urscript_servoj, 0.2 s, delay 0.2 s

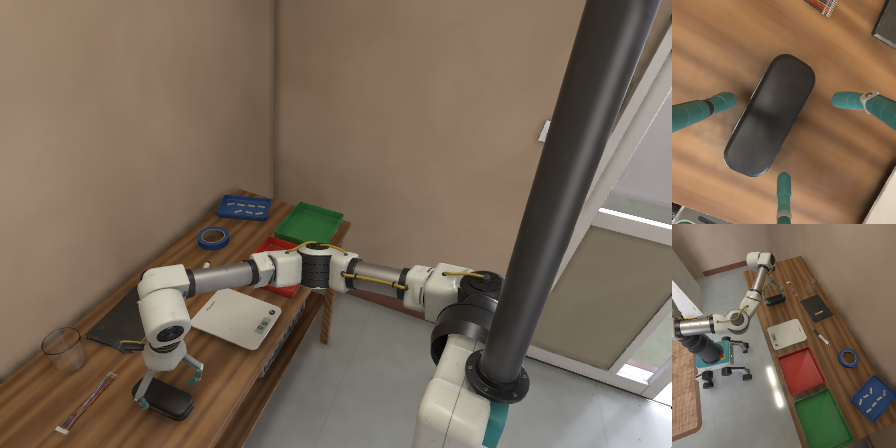R joints 82 3 -71 71 -124 96 -37, 635 133 68, 26 -2 -97, 14 -99 6, 104, tips 0 -58 200, 51 29 200, -51 29 200. Torso joints 264. Base. Camera 97 434 938, 35 -73 -58, -87 -49 10
servoj([1.4281, 0.0517, -1.2338, 1.2422, -2.1708, 1.6788, -0.6521])
rq_move(103)
set_thumb([0.000, -0.058, 0.200])
set_index([0.051, 0.029, 0.200])
set_middle([-0.051, 0.029, 0.200])
set_torso([0.264])
set_base([0.000, 0.000, 0.0000])

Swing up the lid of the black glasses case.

servoj([1.3940, 0.0543, -1.2575, 1.2319, -2.1919, 1.6370, -0.6517])
rq_move(123)
set_thumb([0.000, -0.049, 0.199])
set_index([0.040, 0.023, 0.199])
set_middle([-0.040, 0.023, 0.199])
set_base([0.000, 0.000, -0.0001])
